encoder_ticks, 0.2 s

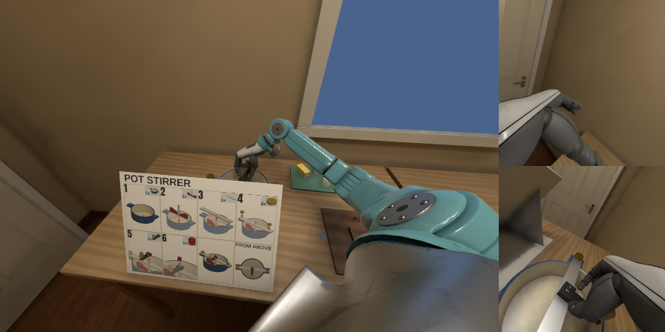R joints 31 49 -10 88 78 -75 -21, 503 -356 99, -8 22 -97, 86 51 4, 14, tips 16 26 124, 15 68 126, 7 43 68. L joints 80 37 -20 103 71 -83 80, 531 160 523, 18 -88 -45, -98 -18 -3, 96, tips 15 12 123, 21 -106 124, 4 -106 125. Torso joints 358. Base. Head -40 40. Camera 116 -55 554, 58 -49 -64, -64 -76 0
2400,2611,1930,3048,2939,1194,1813,14,16,26,124,15,68,126,7,43,68,2958,2469,1822,3219,2861,1107,2960,96,15,12,123,21,-106,124,4,-106,125,358,0,0,2048,1592,2504

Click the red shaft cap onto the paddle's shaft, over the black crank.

2402,2634,1951,3081,2953,1176,1848,15,16,24,125,15,69,126,7,42,71,2959,2469,1822,3220,2861,1106,2960,96,15,12,123,21,-106,124,4,-106,125,358,0,0,2048,1592,2504
